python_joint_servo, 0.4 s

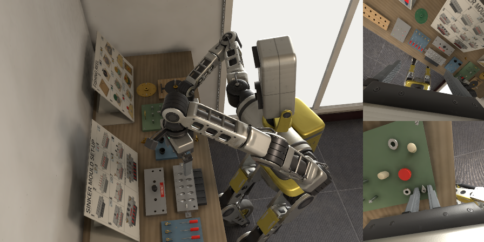R joints 78 120 -104 135 -104 68 -50, 182 -428 846, 0 0 -100, -93 38 0, 20. L joints 143 -4 -123 35 -32 116 -143, 446 40 1303, 0 0 -100, 0 -100 0, 110. Torso joints 389. Base. Camera 689 600 2166, -28 -59 -76, -89 45 -3
right.servo_j([1.364, 2.089, -1.822, 2.363, -1.816, 1.195, -0.877])
right.gripper.move(0.020)
left.servo_j([2.491, -0.074, -2.142, 0.609, -0.560, 2.018, -2.497])
left.gripper.move(0.110)
torso.move(0.389)
base.move(0.000, 0.000, 0.000)

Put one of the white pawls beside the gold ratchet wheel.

right.gripper.move(0.000)
